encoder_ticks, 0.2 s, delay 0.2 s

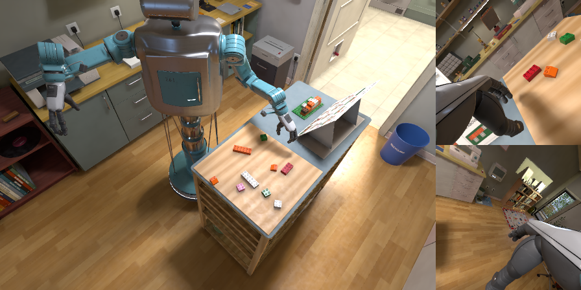R joints 78 55 -36 109 67 -105 38, 476 -318 442, 0 0 -100, 100 0 0, 96, tips 15 -12 123, 21 106 124, 4 106 125. L joints -29 10 47 130 18 -76 21, 207 523 92, 0 0 -100, -64 -77 0, 52, tips 15 -13 124, 24 -80 125, 6 -80 126. Torso joints 432. Base. Camera 1047 257 1099, -60 -5 -80, -8 100 -1
2941,2675,1633,3288,2808,851,2477,96,15,-12,123,21,106,124,4,106,125,1716,2160,2586,3532,2248,1182,2290,52,15,-13,124,24,-80,125,6,-80,126,432,0,0,2048

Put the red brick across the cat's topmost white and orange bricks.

2943,2674,1634,3288,2808,849,2477,96,15,-12,123,21,106,124,4,106,125,1903,2259,2443,3387,2141,1140,2367,53,15,-13,124,24,-80,125,6,-80,126,431,0,0,2048
